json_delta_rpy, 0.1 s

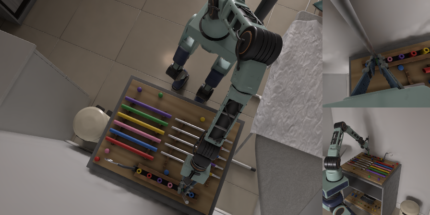R 703 305 128, 63 15 -76, 23 -97 0, 10. Base. Camera 647 159 1100, -17 -14 -97, -60 80 -1

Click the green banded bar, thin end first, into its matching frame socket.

{"arm": {"position": {"x": 0.0, "y": 0.2, "z": -0.5}, "rotation": {"roll": 0.0, "pitch": 0.2, "yaw": 0.0}, "grip": 0.17}}
